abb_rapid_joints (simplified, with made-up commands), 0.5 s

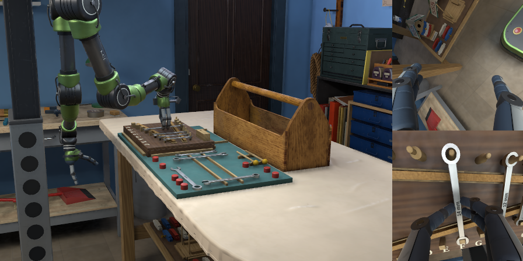R joints -36 19 83 26 -80 127, 490 123 1035, 2 -10 -99, -2 -99 10, 7, tips 0 -12 145, 12 12 146, -12 13 146. L joints 87 -5 59 -3 -71 -63, 161 452 744, 54 2 -84, -74 -47 -49, 126, tips 0 75 145, 12 -74 147, -12 -74 147. Torso joints 833. Base. Camera -150 -1919 1528, 35 91 -23, 93 -36 0
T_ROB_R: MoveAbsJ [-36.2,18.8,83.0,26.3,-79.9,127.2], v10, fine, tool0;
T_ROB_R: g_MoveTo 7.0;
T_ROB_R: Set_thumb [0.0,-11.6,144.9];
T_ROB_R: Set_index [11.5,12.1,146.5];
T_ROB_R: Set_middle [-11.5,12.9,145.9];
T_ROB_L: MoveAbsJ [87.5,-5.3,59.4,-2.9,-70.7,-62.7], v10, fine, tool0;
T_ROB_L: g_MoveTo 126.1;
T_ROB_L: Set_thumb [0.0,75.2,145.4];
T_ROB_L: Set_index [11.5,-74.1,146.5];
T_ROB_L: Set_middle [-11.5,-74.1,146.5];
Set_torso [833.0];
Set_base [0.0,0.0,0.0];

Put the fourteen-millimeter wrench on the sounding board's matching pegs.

T_ROB_R: MoveAbsJ [-36.1,19.1,82.0,26.8,-79.6,127.0], v10, fine, tool0;
T_ROB_R: g_MoveTo 14.2;
T_ROB_R: Set_thumb [0.0,-15.8,145.3];
T_ROB_R: Set_index [11.5,16.2,146.8];
T_ROB_R: Set_middle [-11.5,17.2,146.1];
Set_base [-0.1,0.0,0.0];
